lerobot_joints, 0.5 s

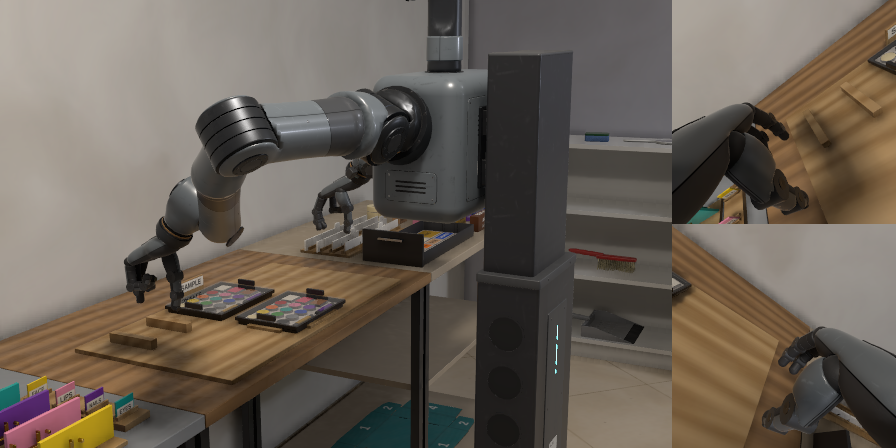R joints -9 57 -5 121 34 -63 34, 510 -382 131, 1 0 -100, 100 -8 1, 60, tips 16 9 124, 27 85 125, 6 85 125, -13 40 67. L joints 27 95 -62 133 24 -46 85, 485 300 129, 0 0 -100, -100 -9 0, 47, tips 17 -4 124, 27 -89 125, 6 -44 75, -13 -40 67. Torso joints 669. Base. Camera -609 1496 611, 50 -84 -21, -86 -51 -1
{"right_j1.pos": -9.0, "right_j2.pos": 56.7, "right_j3.pos": -5.1, "right_j4.pos": 121.1, "right_j5.pos": 34.3, "right_j6.pos": -62.8, "right_j7.pos": 34.4, "right_grip.pos": 62, "right_thumb_x.pos": 16.2, "right_thumb_y.pos": 8.6, "right_thumb_z.pos": 123.8, "right_index_x.pos": 27.0, "right_index_y.pos": 84.7, "right_index_z.pos": 124.8, "right_middle_x.pos": 5.6, "right_middle_y.pos": 85.3, "right_middle_z.pos": 124.9, "right_ring_x.pos": -13.1, "right_ring_y.pos": 40.1, "right_ring_z.pos": 67.0, "left_j1.pos": 26.9, "left_j2.pos": 95.0, "left_j3.pos": -62.1, "left_j4.pos": 132.5, "left_j5.pos": 24.0, "left_j6.pos": -46.5, "left_j7.pos": 84.9, "left_grip.pos": 48, "left_thumb_x.pos": 17.1, "left_thumb_y.pos": -3.5, "left_thumb_z.pos": 123.9, "left_index_x.pos": 27.4, "left_index_y.pos": -89.5, "left_index_z.pos": 125.4, "left_middle_x.pos": 5.6, "left_middle_y.pos": -43.7, "left_middle_z.pos": 75.0, "left_ring_x.pos": -13.1, "left_ring_y.pos": -40.1, "left_ring_z.pos": 66.8, "t1.pos": 669.4, "forward.pos": 0.0, "left.pos": 0.0, "turn_left.pos": 0.0}

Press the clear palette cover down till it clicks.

{"right_j1.pos": -8.7, "right_j2.pos": 56.7, "right_j3.pos": -5.1, "right_j4.pos": 120.7, "right_j5.pos": 33.9, "right_j6.pos": -63.3, "right_j7.pos": 34.8, "right_grip.pos": 63, "right_thumb_x.pos": 16.3, "right_thumb_y.pos": 8.4, "right_thumb_z.pos": 123.8, "right_index_x.pos": 26.6, "right_index_y.pos": 85.4, "right_index_z.pos": 124.8, "right_middle_x.pos": 5.6, "right_middle_y.pos": 85.5, "right_middle_z.pos": 124.9, "right_ring_x.pos": -13.2, "right_ring_y.pos": 40.1, "right_ring_z.pos": 67.1, "left_j1.pos": 26.9, "left_j2.pos": 94.9, "left_j3.pos": -62.1, "left_j4.pos": 132.5, "left_j5.pos": 24.0, "left_j6.pos": -46.5, "left_j7.pos": 84.9, "left_grip.pos": 49, "left_thumb_x.pos": 17.2, "left_thumb_y.pos": -3.4, "left_thumb_z.pos": 123.8, "left_index_x.pos": 27.7, "left_index_y.pos": -89.0, "left_index_z.pos": 125.4, "left_middle_x.pos": 5.6, "left_middle_y.pos": -43.7, "left_middle_z.pos": 75.1, "left_ring_x.pos": -13.2, "left_ring_y.pos": -40.1, "left_ring_z.pos": 66.7, "t1.pos": 669.4, "forward.pos": 0.0, "left.pos": 0.0, "turn_left.pos": 0.0}
